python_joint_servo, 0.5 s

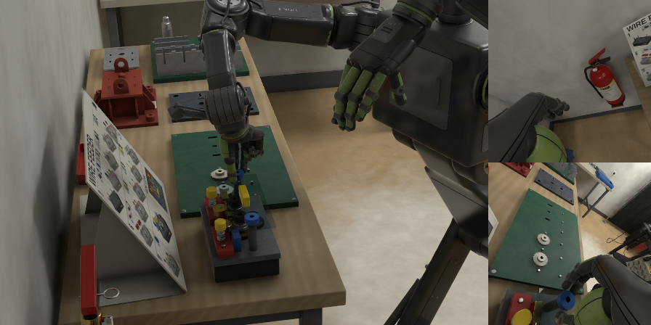R joints 103 27 -111 93 -67 110 19, 411 -184 995, 0 0 -100, -72 -70 0, 31, tips 15 24 124, 24 69 125, 7 69 125, -10 41 66, -21 40 59. L joints 128 54 -80 113 95 -100 60, 403 212 1279, 0 0 -100, -100 0 0, 96, tips 15 12 123, 21 -106 124, 4 -106 125, -13 -107 122, -28 -104 102. Torso joints 448. Base. Camera 1109 1028 1766, -45 -76 -47, -85 53 -4
right.servo_j([1.800, 0.464, -1.940, 1.623, -1.168, 1.913, 0.330])
right.gripper.move(0.031)
right.move_thumb(0.015, 0.024, 0.124)
right.move_index(0.024, 0.069, 0.125)
right.move_middle(0.007, 0.069, 0.125)
right.move_ring(-0.010, 0.041, 0.066)
right.move_little(-0.021, 0.040, 0.059)
left.servo_j([2.236, 0.940, -1.389, 1.971, 1.659, -1.748, 1.042])
left.gripper.move(0.096)
left.move_thumb(0.015, 0.012, 0.123)
left.move_index(0.021, -0.106, 0.124)
left.move_middle(0.004, -0.106, 0.125)
left.move_ring(-0.013, -0.107, 0.122)
left.move_little(-0.028, -0.104, 0.102)
torso.move(0.448)
base.move(0.000, 0.000, 0.000)

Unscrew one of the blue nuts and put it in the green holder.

right.servo_j([1.786, 0.678, -1.941, 1.537, -0.813, 1.610, 1.118])
right.move_thumb(0.014, 0.024, 0.124)
left.servo_j([2.238, 0.939, -1.388, 1.969, 1.661, -1.750, 1.041])
torso.move(0.447)
